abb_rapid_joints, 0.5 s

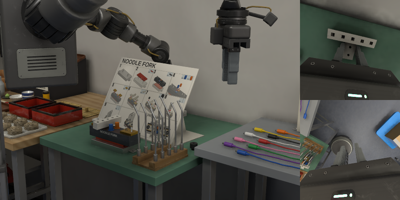R joints 138 53 -130 117 -79 24 -23, 440 -401 351, -1 0 -100, -17 -99 0, 28. L joints 79 35 -122 49 -45 5 -36, 648 491 16, 21 13 -97, 50 -87 0, 32. Torso joints 826. Base. Camera -57 -1295 549, 31 92 -24, 95 -32 0
T_ROB_R: MoveAbsJ [137.6,53.1,-129.8,117.1,-78.6,24.2,-23.5], vmax, fine, tool0;
T_ROB_R: g_MoveTo 27.9;
T_ROB_L: MoveAbsJ [79.1,35.1,-122.2,49.3,-45.2,5.0,-36.2], vmax, fine, tool0;
T_ROB_L: g_MoveTo 31.6;
Set_torso [826.2];
Set_base [0.0,0.0,0.0];

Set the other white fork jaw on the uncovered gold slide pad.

T_ROB_R: MoveAbsJ [137.6,53.2,-129.8,117.1,-78.6,24.1,-23.5], vmax, fine, tool0;
T_ROB_L: MoveAbsJ [91.6,42.3,-119.5,69.3,-56.6,-1.6,-29.8], vmax, fine, tool0;
T_ROB_L: g_MoveTo 20.6;
